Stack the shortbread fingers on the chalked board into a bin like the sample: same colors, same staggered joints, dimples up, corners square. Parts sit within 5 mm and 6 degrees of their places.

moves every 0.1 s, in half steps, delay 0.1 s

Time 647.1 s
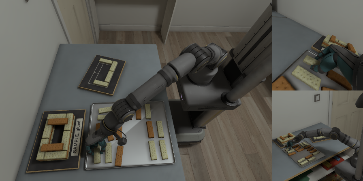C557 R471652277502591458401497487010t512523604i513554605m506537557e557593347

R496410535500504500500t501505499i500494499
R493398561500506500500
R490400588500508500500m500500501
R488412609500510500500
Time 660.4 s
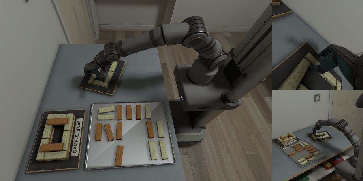C557 R454651367497600501403497523014t513522604i512558605m506538553e555580367

Rm500499502
Rt500497500i500502500m500500505
R501494502m500500505
R500482500m500500505
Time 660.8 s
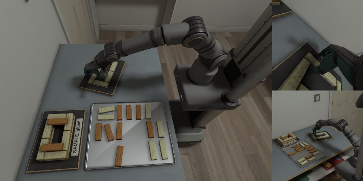C557 R454651367497600501403497523018t512518604i512561605m506537556e555580367

R502466495t500499500m499500504e510492493
R506448475500498500500m499499504
R511440451500494500500m500500502
R519442416500488500500m500500502
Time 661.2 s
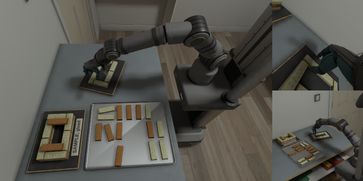C557 R454646365497600501403497522019t512518604i513562605m505536561e557579367

R523452392500484500500
R528466375500482500500
R528478366500482500500
R531490362500482500500
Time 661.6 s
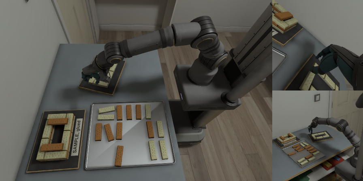C557 R458638348497600501401497514019t512518604i513562605m505537562e561577363

R531498362500482500500
R531506362500482500500
R529512363500482500500
R530522365500482500500
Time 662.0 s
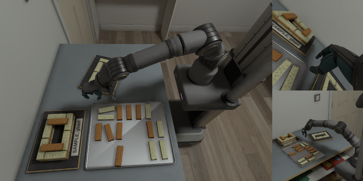C557 R463638326497600501400496505019t512518604i513562605m505537562e563579356

R530530369498482501500
R527538382498482501500
R523544401498486501500
R515548432500490500500
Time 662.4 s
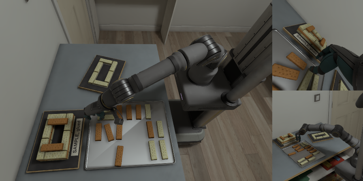C557 R467643305496600500400496495019t512518604i513562605m505537562e563585349

R511544457
R504530480
hold
hold
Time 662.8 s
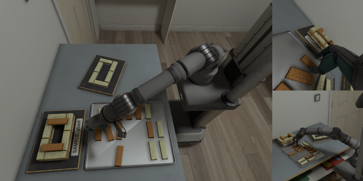C557 R469649298496600500400496492019t512518604i513562605m505537562e562590345

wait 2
R501500502
R501504502
R500508500
R500512500
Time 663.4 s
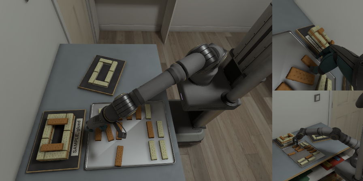C557 R469650298496600500400496492019t512518604i513562605m505537562e562590344

R500514500
R501514502
R499514503t500502500i500497500
R499510503t500505500i500495500
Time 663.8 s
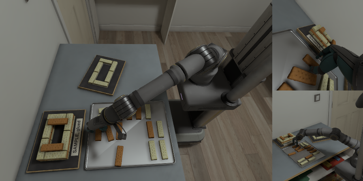C557 R469652298496600500400496492019t512518604i513562605m505537562e562591344

R499506503i500495500
Rt500504500i500494500
Rt500504500i500494500
Rt500499500i500499500
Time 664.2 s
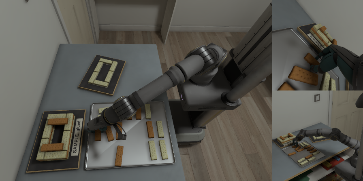C557 R469654298496600500400496492012t513522604i513557606m505537562e562592344

Rt501503499i501495498m500500499
Rt501508498i502491497m500500497
Rt501510498
R499492503i501492498m500500497
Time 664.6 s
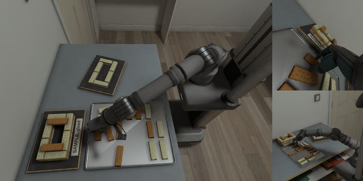C557 R469654298496600500400496492011t513522604i513555605m505537561e562592344

R500476504m500500497
R501458517498494501500
R501442541498486501500m500500497
R503438573499474498500
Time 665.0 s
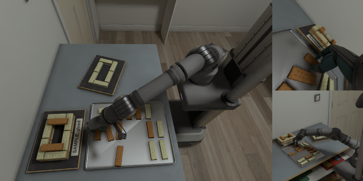C557 R469651298496600500400496491011t513523604i513555605m505537558e562590344

R503440607499464498500
R506446627499454498500m500500498
R509454639500450500500
R508462642500448500500
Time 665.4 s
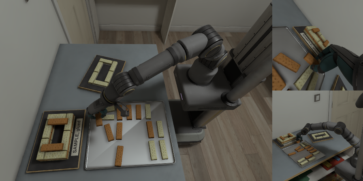C557 R469642312497600499403497474011t513523604i513555605m505537555e563578357

R508468642501446502500m500501498
R506474642501446502500
R506480642501446502500
R507484644500446500500
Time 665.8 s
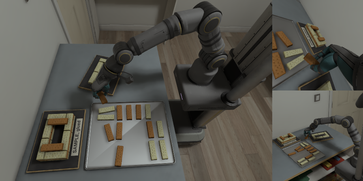C557 R471637335497600498415497448011t513523604i513555605m505538553e564570377

R507488644500446500500
R505492645498446501500
R505498645498446501500
R507504644500446500500
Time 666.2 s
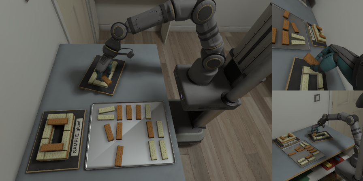C557 R472635357498600498434497425011t513523604i513555605m505538553e563570391

R507510644500446500500e466544560
R506518638500450500500
R506526627500454500500
R506534605500462500500
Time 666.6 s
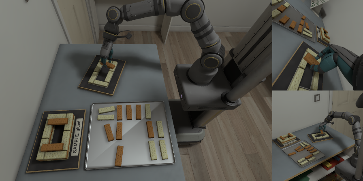C557 R473636380498600497458496409011t513523604i513555605m505538553e558576401

R505540577500472500500
R504536547500482500500
R502524523
hold
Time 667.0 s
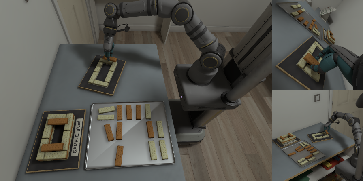C557 R473642394499600496475496403011t513523604i513555605m505538553e553584408

R501504502502500499500
hold
hold
R500500500
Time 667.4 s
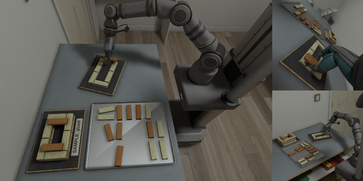C557 R473643395499600497476496403011t513523604i513555605m505538553e553585408

R500504500
R499508503
R499512503
R499514503
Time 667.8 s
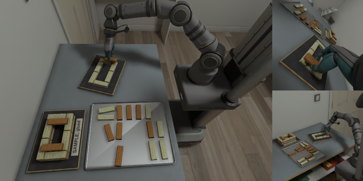C557 R473644395499600497476497403011t513523604i513555605m505538553e553586408

R501514502
R501514502
R501514502t500505499i500495499
Rt500501500i500499500
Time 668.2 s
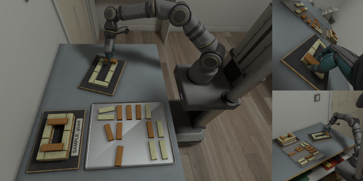C557 R473647395499600497476497403011t513523604i513555605m505538553e552586408

R500506500t500499500i500501500
Rt500498500i500501500
R500502500t500498500i500502500
Rt500497500i500503500
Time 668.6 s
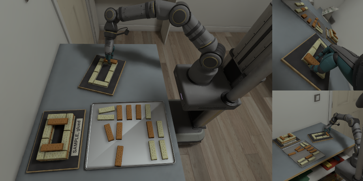C557 R473648395499600497476497403014t513521605i513557605m505538553e552586409

Rt500497500i500503500
Ri500503500m500499504
R500498500m500500505
R500486500m500500505
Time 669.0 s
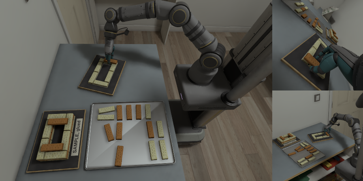C557 R473648395499600497476497403018t513518605i513560605m505537555e552587409

R501472497i500501500m500500505
R504454480500502500500m500499504
R508442459500506500500m500499503
R516442424500512500500m500500502
